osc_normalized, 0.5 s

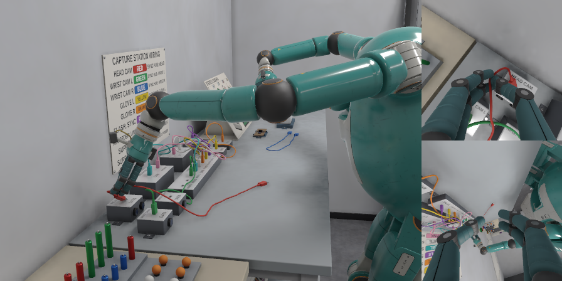R 415 -308 1005, -12 74 -67, -97 7 25, 23, tips 0 -21 145, 12 19 147, -12 19 147. L 697 401 900, 43 26 -86, 52 -85 1, 0, tips 0 4 146, 12 -5 148, -12 1 145. Base. Camera 201 1360 1275, 25 -94 -24, -97 -25 -3

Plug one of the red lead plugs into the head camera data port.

[0.000, 0.000, 0.000, 0.000, 0.000, 0.000, 0.64, 0.000, 0.000, 0.000, 0.000, 0.000, 0.000, 0.000, 0.000, 0.000, -0.067, -0.035, 0.287, 0.000, 0.000, 0.000, 1.00, 0.000, 0.000, 0.000, 0.000, 0.000, 0.000, 0.000, 0.000, 0.000, 0.000, 0.000, 0.000]
